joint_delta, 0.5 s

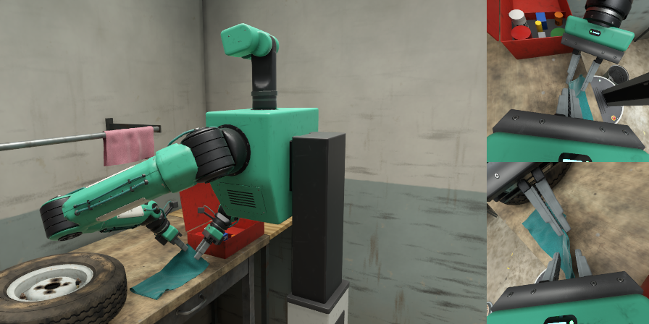R joints 45 50 -96 125 -164 39 53, 390 -69 62, 34 59 -73, 74 -65 -17, 30. L joints 64 31 -98 105 -89 45 -47, 426 -36 98, -23 -60 -77, -93 36 0, 2. Torso joints 832. Base. Camera -492 971 656, 53 -83 -17, -84 -54 -2

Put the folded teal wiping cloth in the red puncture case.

R500502500500500498499500 L500500500499501501498498
